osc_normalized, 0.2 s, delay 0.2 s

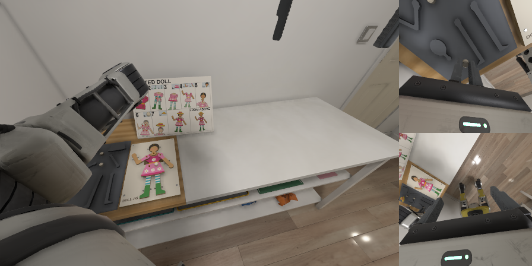R 404 4 1285, 0 0 -100, 0 -100 0, 110. L 122 536 849, 0 0 -100, -18 -98 0, 15. Base. Head 29 41. Camera 114 41 1308, 66 37 -65, 49 -87 0

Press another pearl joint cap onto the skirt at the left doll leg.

[0.000, 0.000, 0.000, 0.000, 0.000, 0.000, -1.00, 0.308, -0.197, 0.001, -0.001, -0.001, -0.172, 0.86, 0.000, 0.000, 0.000, 0.000, 0.000]
